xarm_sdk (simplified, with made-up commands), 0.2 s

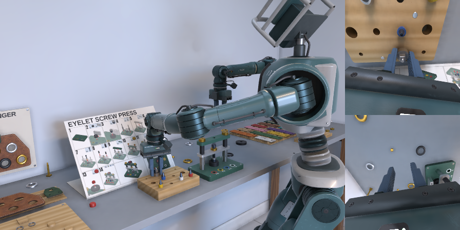R 351 -340 194, -1 -1 -100, -83 55 0, 37. L 538 112 51, 1 0 -100, 77 64 1, 25. Base. Camera 134 1192 540, 28 -93 -22, -96 -29 -3
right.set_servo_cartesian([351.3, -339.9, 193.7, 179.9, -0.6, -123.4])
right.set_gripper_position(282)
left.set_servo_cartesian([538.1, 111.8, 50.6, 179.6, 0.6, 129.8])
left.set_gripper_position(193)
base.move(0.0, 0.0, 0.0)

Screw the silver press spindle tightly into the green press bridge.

left.set_servo_cartesian([538.1, 111.9, 55.6, 179.6, 0.6, 129.8])
left.set_gripper_position(0)
base.move(-0.1, 0.0, 0.0)
